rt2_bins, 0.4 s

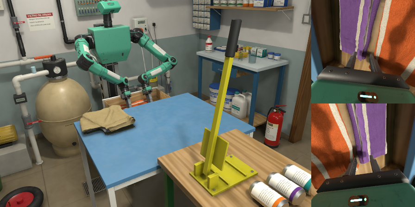R 498 -44 751, 50 0 -87, 87 0 50, 40. L 497 145 750, 51 2 -86, -86 0 -51, 40. Base. Camera 2227 -679 1586, -82 41 -41, 47 88 -5

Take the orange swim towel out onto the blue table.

0 122 128 147 129 154 128 155 121 128 147 127 154 128 156 128 128 128
